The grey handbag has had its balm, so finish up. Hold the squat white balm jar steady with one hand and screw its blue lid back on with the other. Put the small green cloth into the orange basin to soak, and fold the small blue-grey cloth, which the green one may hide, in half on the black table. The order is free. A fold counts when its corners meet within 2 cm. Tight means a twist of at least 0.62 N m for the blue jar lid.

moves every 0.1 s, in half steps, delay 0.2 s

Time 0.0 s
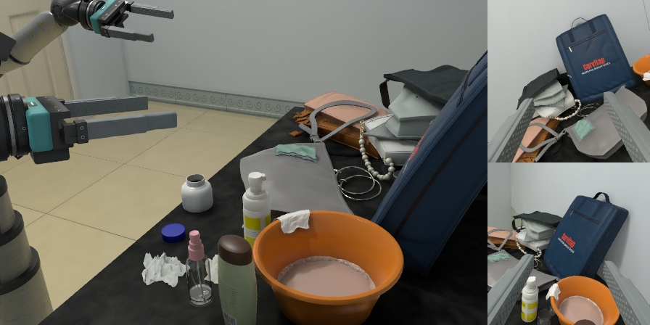C526 R472550384586512550551493414080e374585382 L454549507592511464462534414080e340572541

hold
R500504500 L500504500
R500514500e500514500 L500514500e500514500
R500528500e501530497 L500528500e500530500
R500538500e500540500 L500540500e500540500
R500548500e498542505 L500548500e497542499
R500550500e496542506 L500550500e495542498
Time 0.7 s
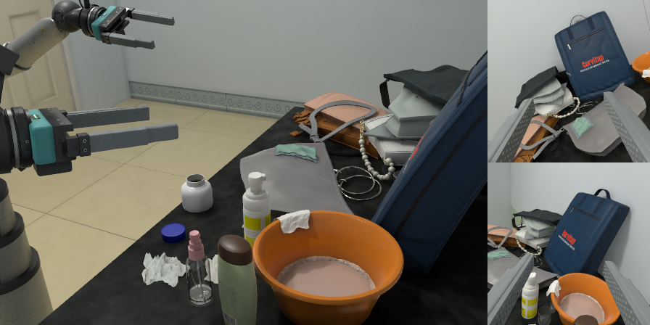C526 R472555384586512550551493414080e374588382 L454553507592512464462534414080e340575541

R500544500e499540503 L500544500e497540499
R500540500e500540500 L500540500e500540500
R500540500e500540500 L500540500e500540500
R500540500e500540500 L500540500e500540500
R500540500e500540500 L500538500e500540500
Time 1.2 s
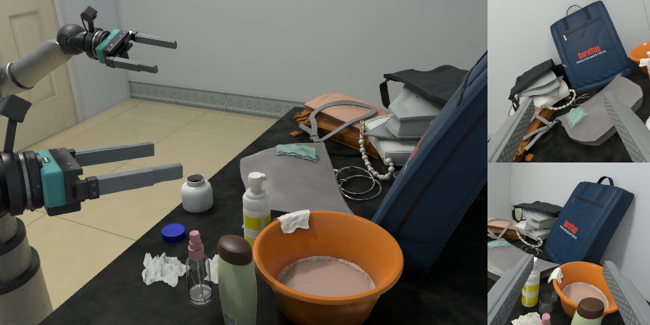C526 R472567384586512550551493414080e373600383 L454566507592511464462534414080e339587541

R500538500e501540497 L500538500e503540501
R500540500e499540498 L500540500e501540502
R500542500e500540500 L500542500e500540500
R500540500e500540500 L500540500e500540500
R500534500e503540497 L500534500e503540501
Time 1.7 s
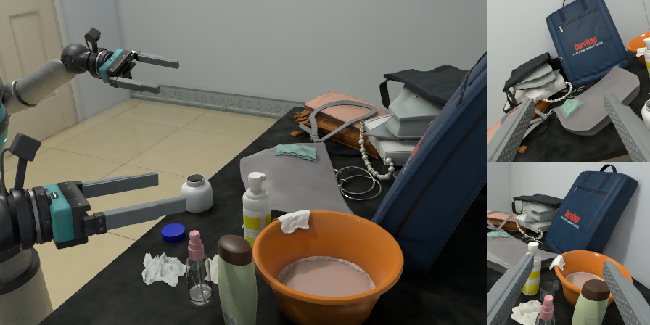C526 R472579384586512550551493414080e373611383 L454577507592511464462534414080e339598541

R500524500e505536492 L500524500e508538504
R500512500e504520492 L500512500e505522502
hold
hold
hold
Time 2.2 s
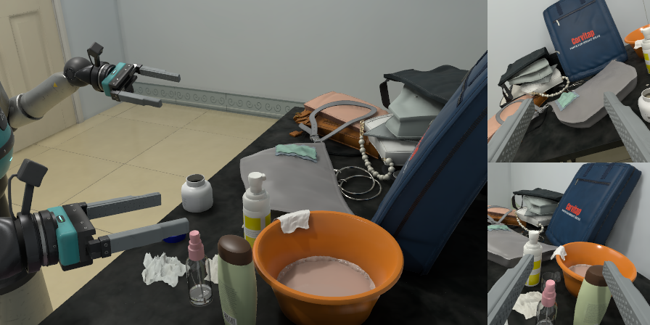C526 R472585384586512550551493414080e374620381 L454584507592511463462534414080e340607541

hold
R506500504485496499482 L514516491498502505500
R514500510465490498500 L528536477493502511500
R523500517442480498500 L542558457490504519500
R531498521424474496500 L543576438487506524500
R535498526413470495500 L525584416488506526500
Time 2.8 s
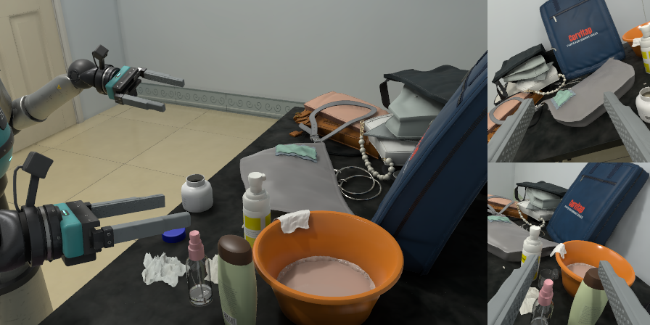C526 R473585386584518551554482418065e376618377 L457587505592514462460531414080e344609540

R531500531409466495500 L501584402489504527500
R523502545409458497500 L483582400489504527500
R515504560416452498500 L476576409488504526500
R502506565428450501500 L478556434492502520500
R492506565439450503500 L484534457494500513500
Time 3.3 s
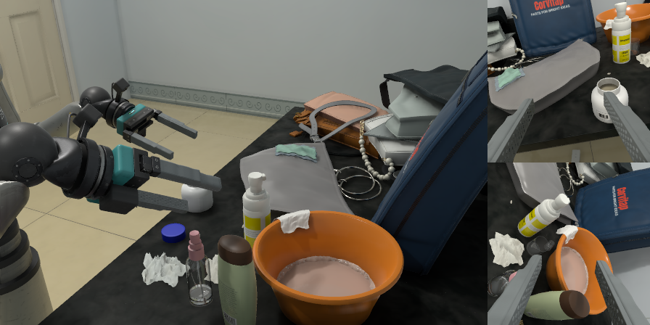C526 R481585394570556545570433475062e392598352 L462609482584530456451510413080e352620524

R485506563446452505500 L489522474496500508500
R477506555455456506500
R470506547464458507500 L499502498
R470506545467458508500e529348515
R465526555464446511500e544348544
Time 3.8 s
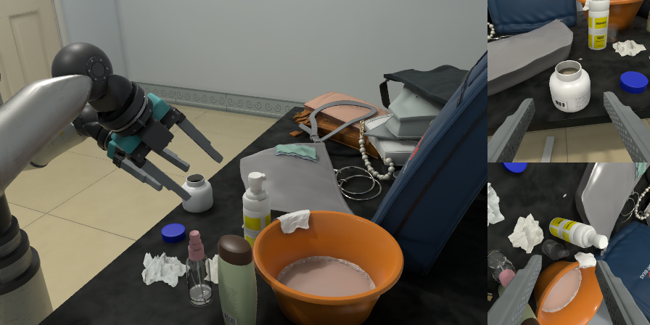C526 R479586411550581531566441547062e410561342 L458618471580537453450500413080e350623514

R456554567457430518500e565360574
R455580563461424521500e580404592
R457598556468424522500e586450596
R461602546472428523500e587484598
R466598542473432520500e584504603
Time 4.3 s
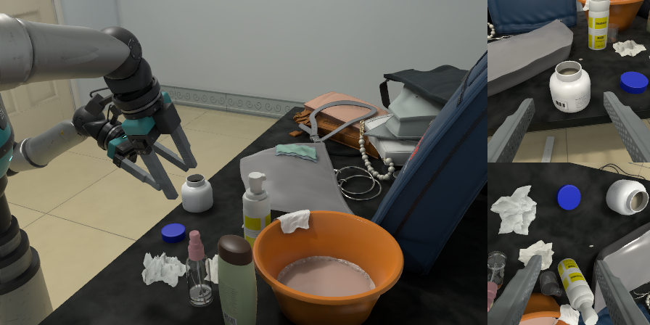C526 R469598426525595518531475592062e425524357 L458618471580537454450500413080e350623514

R472580536478446516500
R481554524485462512500
R490530512494478506500
hold
hold
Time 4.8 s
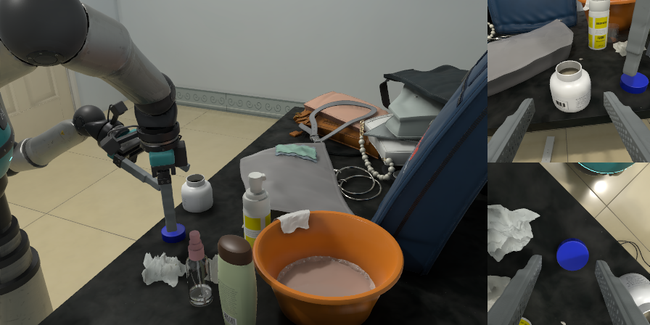C526 R461621437501600501478500598062e445524382 L458618471580537454450500413080e350623514

hold
hold
L514510491
L527520482
L535522474
